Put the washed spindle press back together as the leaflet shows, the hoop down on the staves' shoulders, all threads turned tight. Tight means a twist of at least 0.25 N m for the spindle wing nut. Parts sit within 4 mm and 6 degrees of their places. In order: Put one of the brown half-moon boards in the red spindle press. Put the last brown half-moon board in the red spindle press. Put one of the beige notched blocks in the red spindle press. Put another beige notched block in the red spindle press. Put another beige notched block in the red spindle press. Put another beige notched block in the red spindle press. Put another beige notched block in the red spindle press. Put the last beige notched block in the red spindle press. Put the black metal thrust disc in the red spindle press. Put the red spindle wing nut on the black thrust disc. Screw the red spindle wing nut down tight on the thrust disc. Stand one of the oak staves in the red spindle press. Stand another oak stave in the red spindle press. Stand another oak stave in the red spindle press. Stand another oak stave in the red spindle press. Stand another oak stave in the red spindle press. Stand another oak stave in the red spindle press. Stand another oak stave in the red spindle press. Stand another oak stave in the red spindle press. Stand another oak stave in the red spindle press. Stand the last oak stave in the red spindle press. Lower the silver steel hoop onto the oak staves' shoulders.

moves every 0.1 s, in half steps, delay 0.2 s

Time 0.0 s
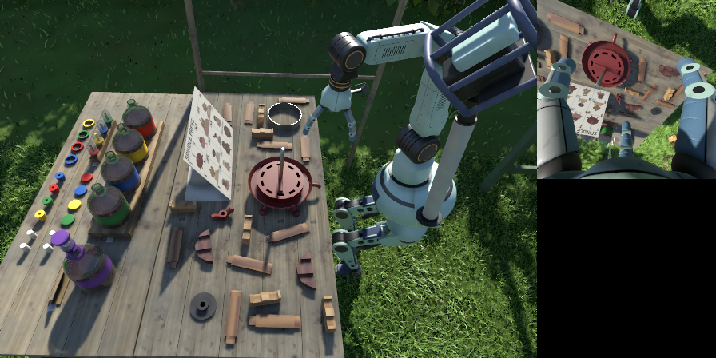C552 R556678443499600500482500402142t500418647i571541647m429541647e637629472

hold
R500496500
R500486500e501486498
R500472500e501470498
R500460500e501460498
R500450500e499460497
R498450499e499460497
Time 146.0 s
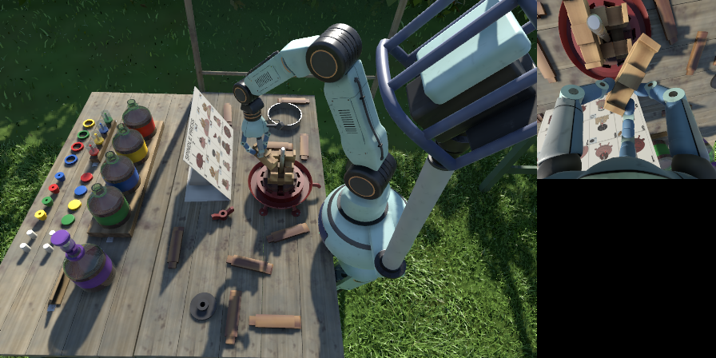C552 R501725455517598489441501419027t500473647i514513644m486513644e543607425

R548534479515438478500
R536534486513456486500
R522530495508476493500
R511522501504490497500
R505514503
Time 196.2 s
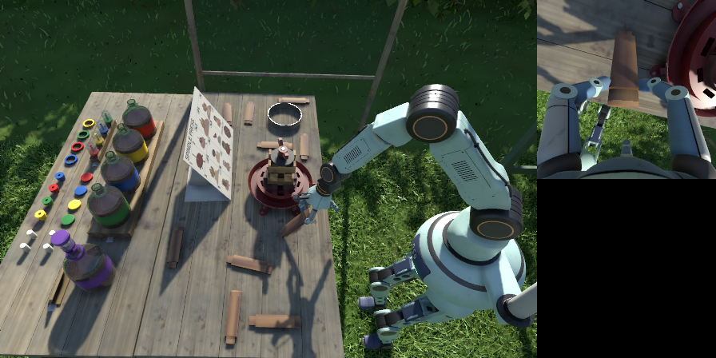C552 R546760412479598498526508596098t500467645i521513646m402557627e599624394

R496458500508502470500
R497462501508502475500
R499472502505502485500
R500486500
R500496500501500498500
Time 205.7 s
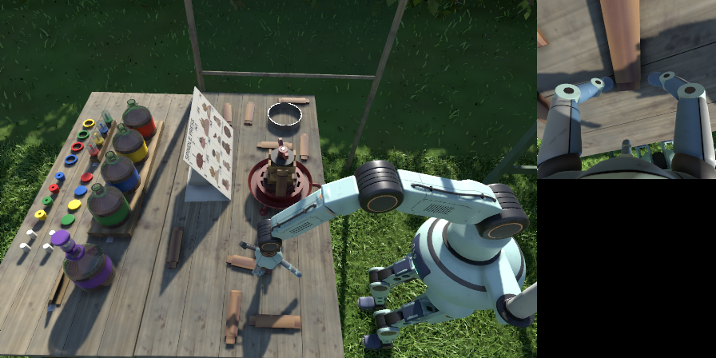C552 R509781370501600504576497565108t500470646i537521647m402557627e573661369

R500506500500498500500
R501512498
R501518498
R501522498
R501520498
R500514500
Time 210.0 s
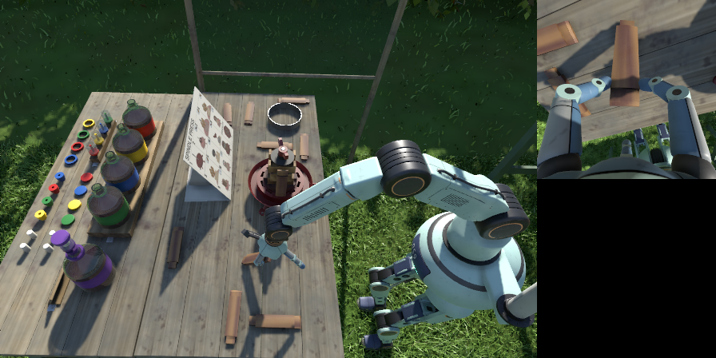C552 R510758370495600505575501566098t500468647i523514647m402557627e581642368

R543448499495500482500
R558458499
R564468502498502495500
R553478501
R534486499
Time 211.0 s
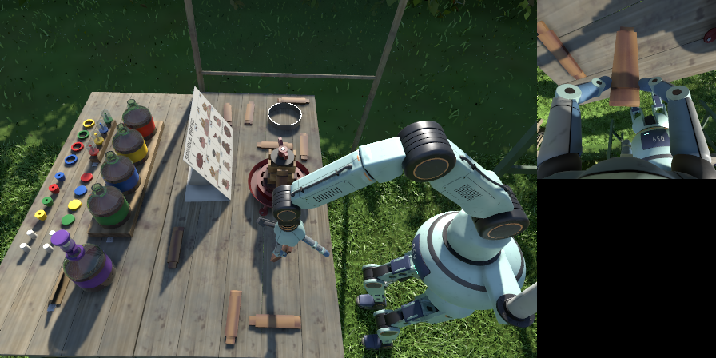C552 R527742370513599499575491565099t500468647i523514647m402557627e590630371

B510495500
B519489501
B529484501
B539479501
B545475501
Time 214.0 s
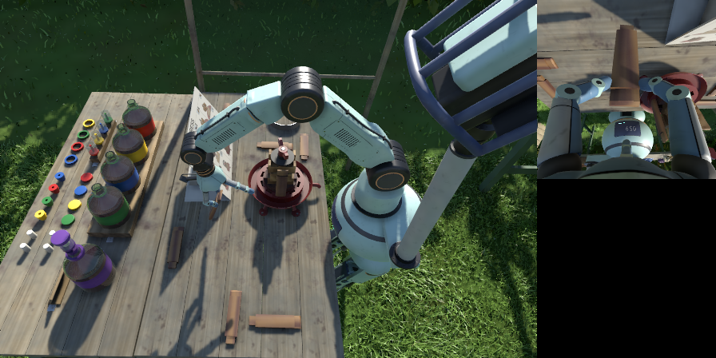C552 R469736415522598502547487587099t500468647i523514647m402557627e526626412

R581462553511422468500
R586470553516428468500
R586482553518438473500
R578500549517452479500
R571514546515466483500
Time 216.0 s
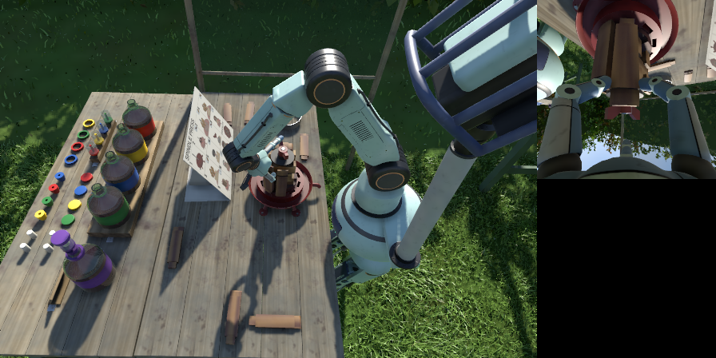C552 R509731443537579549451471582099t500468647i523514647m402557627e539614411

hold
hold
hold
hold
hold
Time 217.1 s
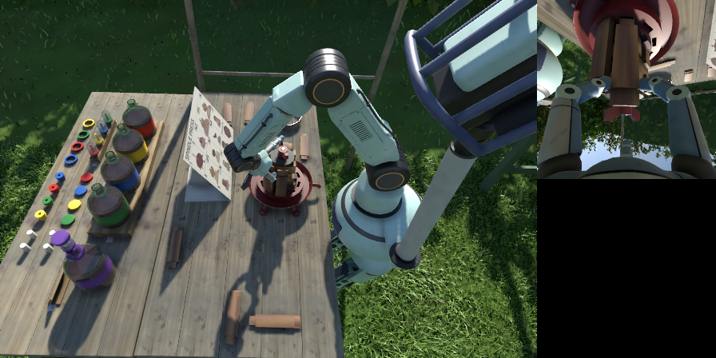C552 R509732444537578550452470582099t500468647i523514647m402557627e539615412

R503510504500500500500
R506512505
R507514508
R505516507
R505514504
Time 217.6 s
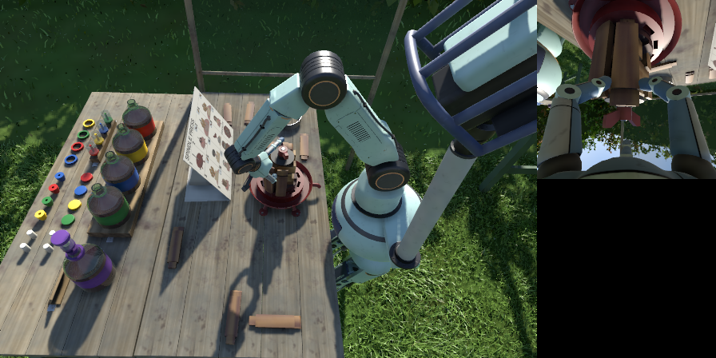C552 R510736445537578550451471582099t500468647i523514647m402557627e537616412

R502512501
hold
R500502500
hold
hold
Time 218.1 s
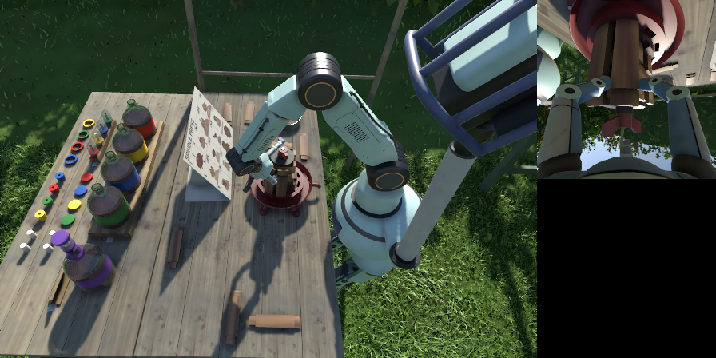C552 R510738446537578550451471582099t500468647i523514647m402557627e535618412

Rt500500499i505503500
Rt500500498
Ri505503500
Rt500501498i505503500
Rt500500501i506503500
Ri506503500
Ri505503500
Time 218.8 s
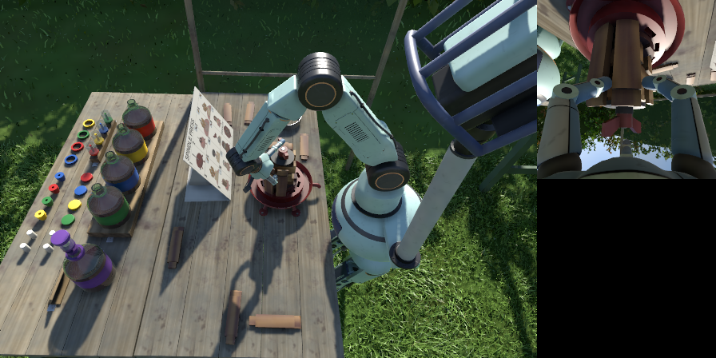C552 R510738446537578550451471582103t500468645i529518647m402557627e535618412

hold
hold
R495496496
R490492488
R485484480
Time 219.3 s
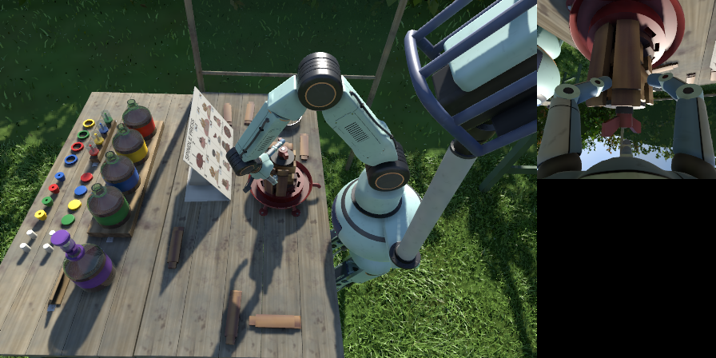C552 R510738446537578550451471582108t500468647i535522647m402557627e535618412

R481480471497500501500t500501500
R477486456495498502500i501500500
R475500441490494502500
R476520426485492504500i502500500
R475536414481490506500
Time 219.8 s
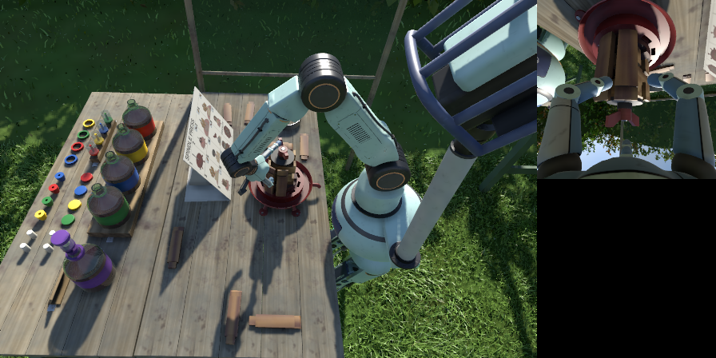C552 R506735439536580549451472582108t500469647i536522647m402557627e537617409

R476546406480488508500
R478550403479488507500
R478552403479488507500
R476554402478488509500
R476554402479488512500
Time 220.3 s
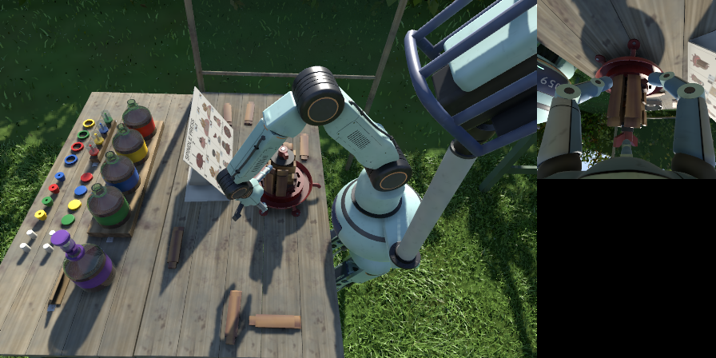C552 R499745415527588538444482581109t500469647i537522647m402557627e533620401

R476554404479488512500
R476554402480486510500
R476554402480486510500
R476554402479486512500
R476554402480486513500
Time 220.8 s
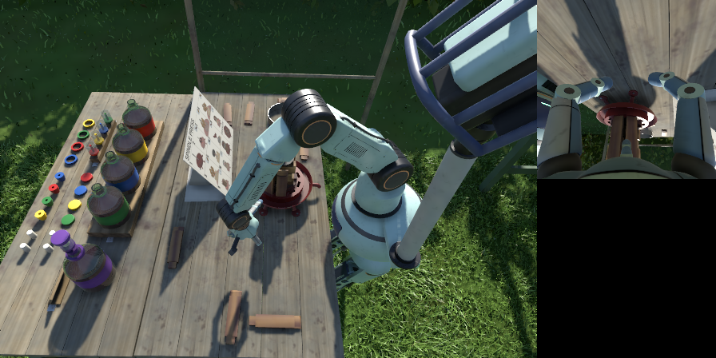C552 R492759387515596524435491576109t500469647i537522647m402557627e528628390

R476554402480486513500
R476554404480486513500
R477548414483488512500
R482540427486490511500
R488530447488492510500
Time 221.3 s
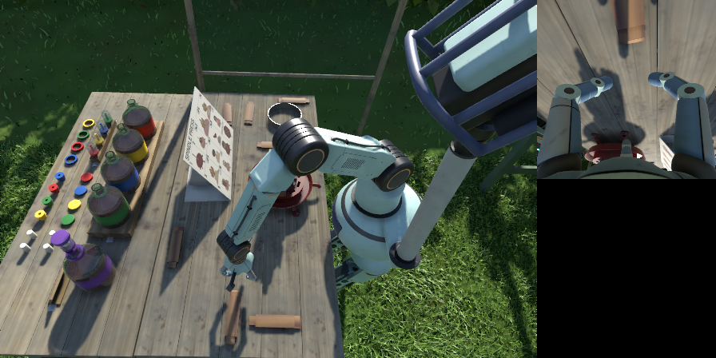C552 R485774360503600509426496567109t500469647i537522647m402557627e524639378

R492520467492496507500
R496508485496498503500
hold
R500500500
hold
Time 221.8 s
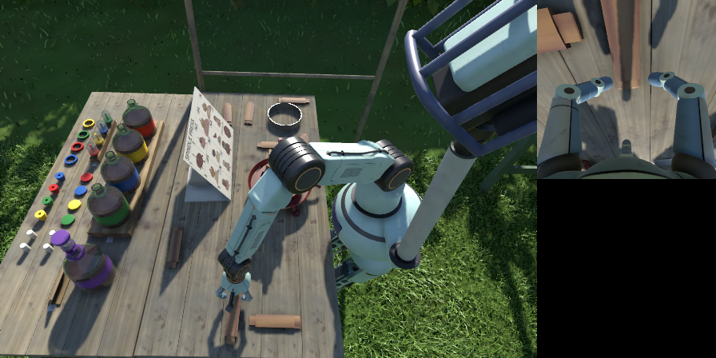C552 R482781347496600501423496563109t500469647i537522647m402557627e523645372

hold
R500506500
R500512500
R500520500
R500524500500498500500
R500520500
R500514500
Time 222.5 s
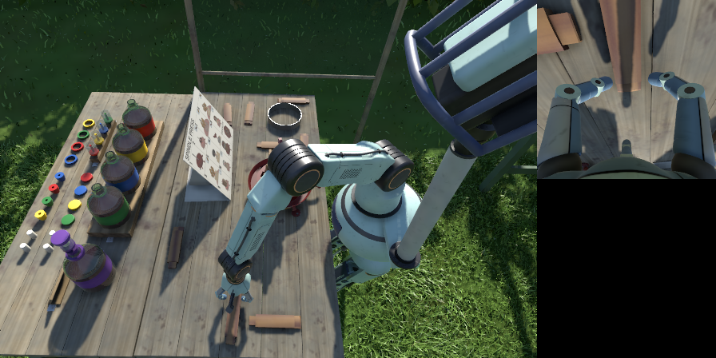C552 R482783347496600501423497563109t500469647i537522647m402557627e522647372

hold
hold
R500502500t500501499
Rt500502498
Rt500501498
Rt500501499
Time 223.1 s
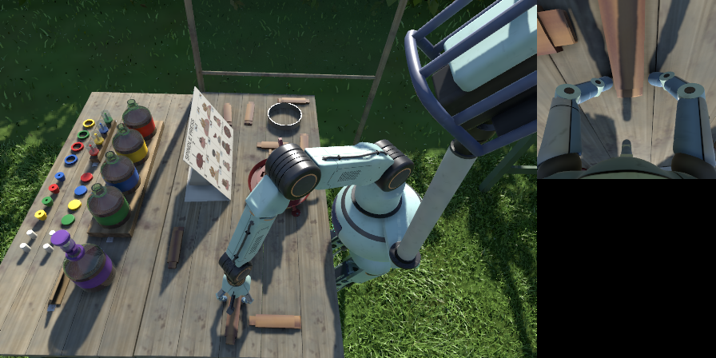C552 R482787347496600500422497562109t500469646i537522647m402557627e521649371

Rt500499501
hold
Rt500499501i492496500
Ri494496501
Rt500501500i494496500
Rt500502499i494496500
Rt500501500i493496500
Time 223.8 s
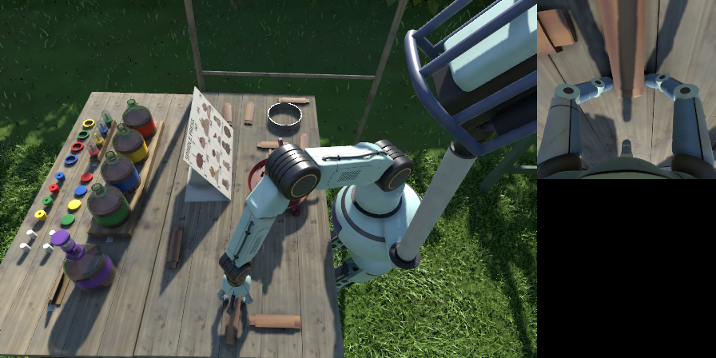C552 R482787347496600501422497562104t500470646i532519648m402557627e521649371

Rt500499501i493496500
Rt500498501i492496499
hold
hold
Rt500500499
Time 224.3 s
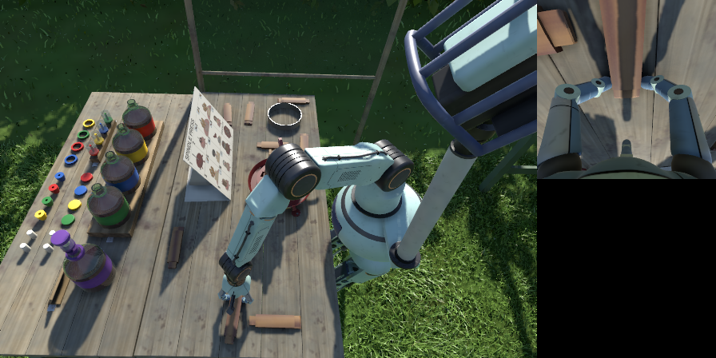C552 R482787347496600500422496562100t500469646i526515648m402557627e521649371

Rt500502499
Rt500503499
Rt500505499
Rt500506498
Rt500507498
R500500500498500499500
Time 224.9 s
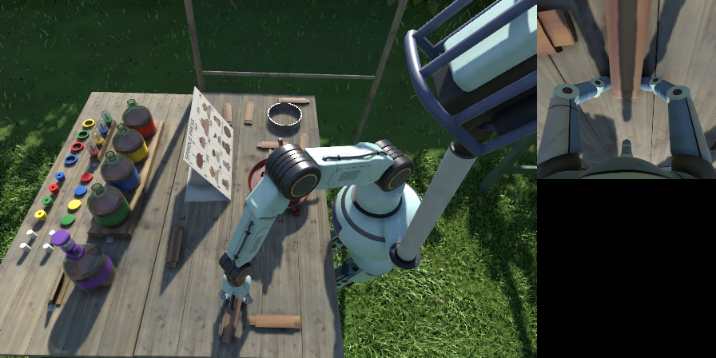C552 R482787347496600500422496562099t500469646i524515648m402557627e521649371

R500492500496500500500t500506499
R499482502493500501500
R502468501481500502500t500503500
R502456501470500503500
R499448506467500504500
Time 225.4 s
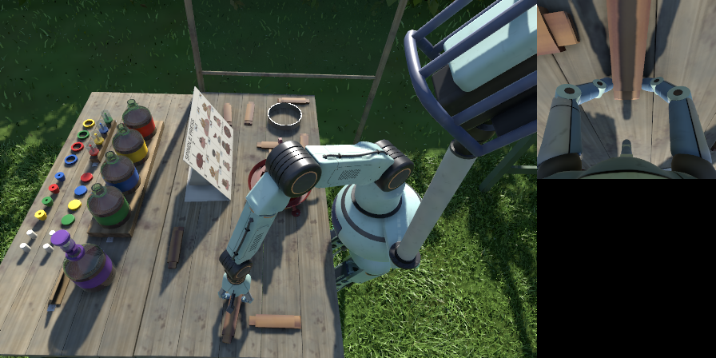C552 R482785347496600497422498562098t500471646i524517648m402557627e521647372

R499446506469498505500
R499444502478498505500
R499438497497500501500
R500438496515500496500
R501450494527500495500
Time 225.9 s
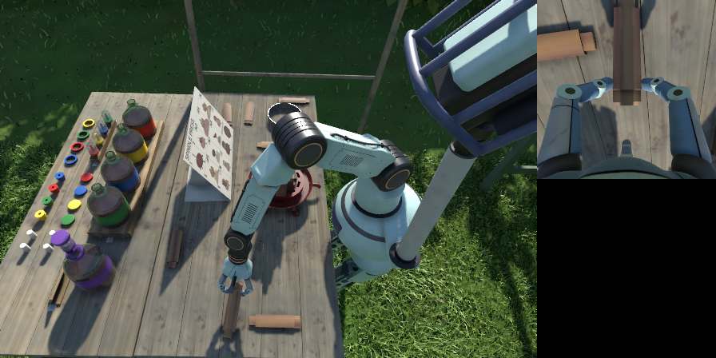C552 R482771347492596472421511561099t500471646i524517648m402557627e524635383

R498458495534500494500
R497462496536502495500
R497458496536502495500
R497454496533502496500
R497462496524502496500
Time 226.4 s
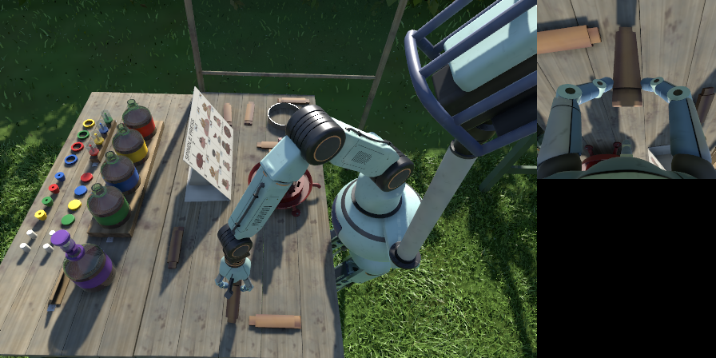C552 R482757347495600495422499562099t500471646i524517648m402557627e532628379

R498476499512500497500
R500488500504500500500
hold
hold
R500500500
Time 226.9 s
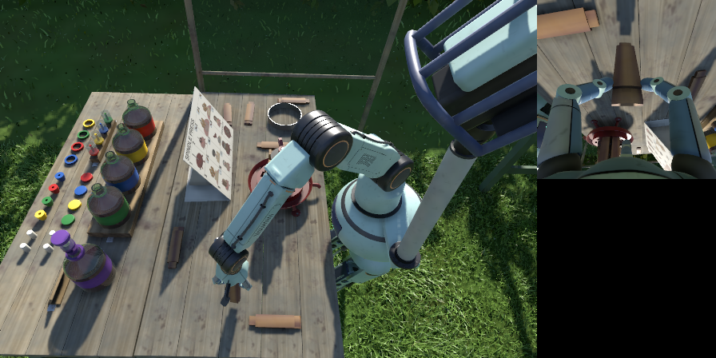C552 R482749347498599514422490562099t500471646i524517648m402557627e535628375

hold
R501496512500504500500
R503492526499510502500
R506484547497520505500
R509478569497530510500
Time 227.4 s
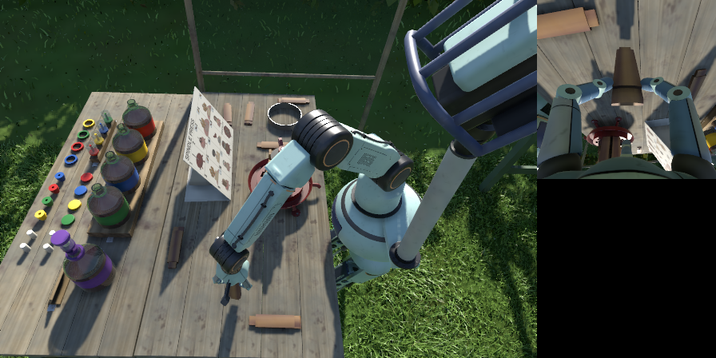C552 R482749347498599514423490563099t500471646i524517648m402557627e535627376

R510472589499538511500
R511468601499542511500
R512466608500544513500
R512466608500546513500
R511468605504544511500
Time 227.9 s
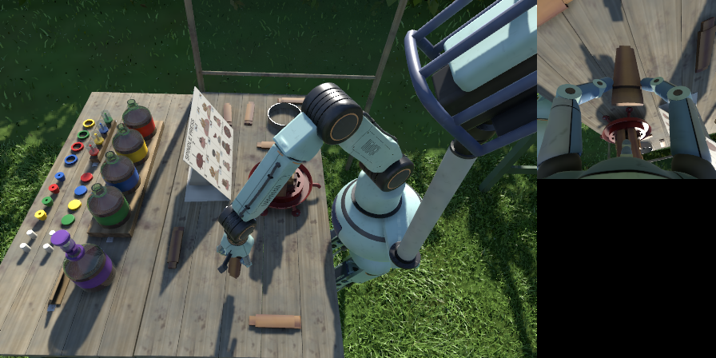C552 R484742368493599513446486583099t500471646i524517648m402557627e540617388

R511466605505544509500
R511466605506542505500
R513466606506538501500
R513466606506536496500
R511466605505534494500
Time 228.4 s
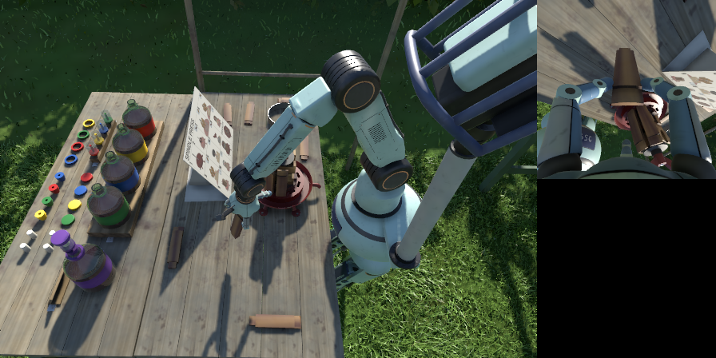C552 R488733397490598518486481597099t500471646i524517648m402557627e550608401

R511470605503530488500
R513478606502526483500
R512490608499520475500
R511500610496514467500
R515512598496508467500
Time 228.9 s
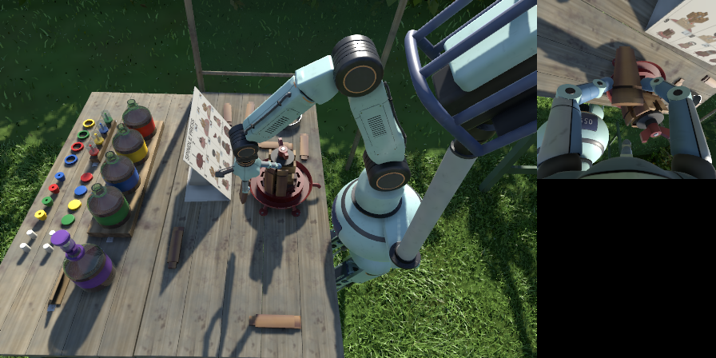C552 R492725427504598521514478597099t500471646i524517648m402557627e553606411

R519522585495504469500
R523526562495502478500
R525524541498500486500
R521518521
R516514508501500498500
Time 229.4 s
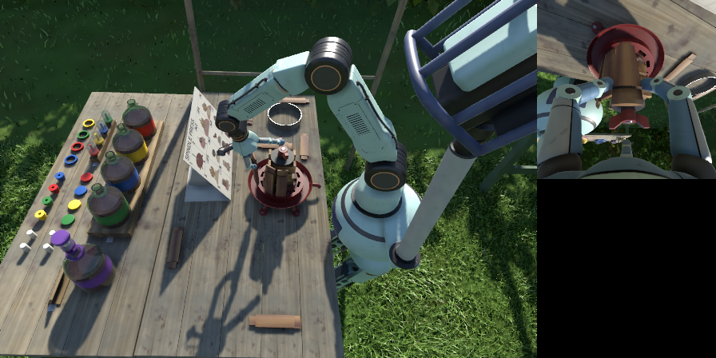C552 R497729451532593515516479597099t500471646i524517648m402557627e541614423

R508508502
hold
hold
hold
hold
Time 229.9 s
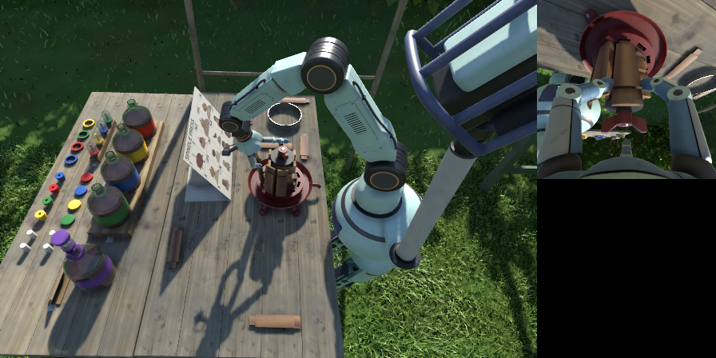C552 R501732454535593515515479597099t500471646i524517648m402557627e540615425

hold
hold
R503504499
R504508497
R504508497
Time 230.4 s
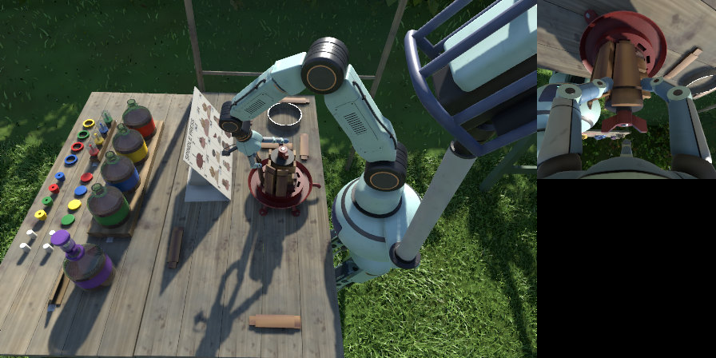C552 R501732454535593515515479597099t500471646i524517648m402557627e540615425

R501508498
R500508500
R499508502501498498500
R504508502502498492500
R510510503505500485500
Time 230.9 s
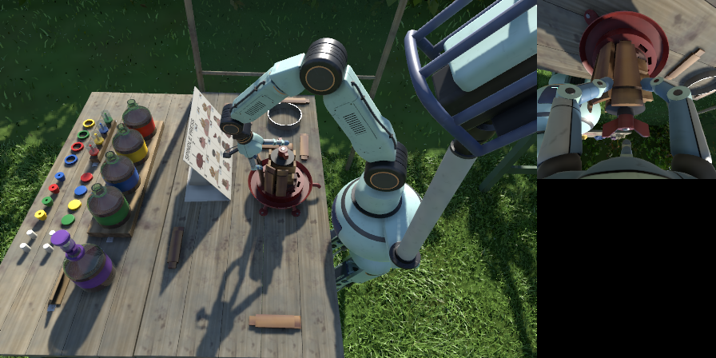C552 R502734454535592515515479597099t500471646i524517648m402557627e539616425

R512514503506500483500
R510514503505500485500
R508514502503500488500
R504512500
hold
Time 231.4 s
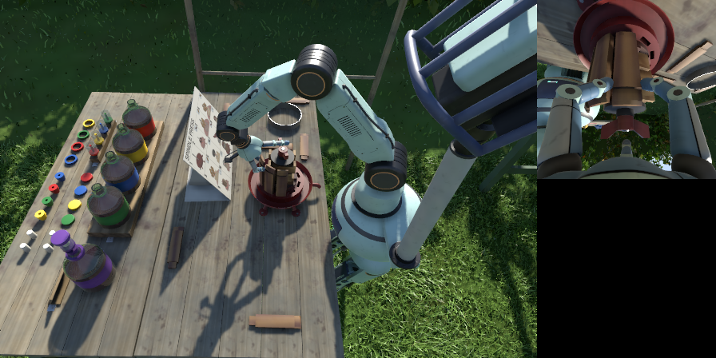C552 R504737455546587519511473596099t500471646i524517648m402557627e534621425

hold
Rt500496501i507504501
R500502500t500494500i507504500
Rt500494500
Rt500498500i506504500
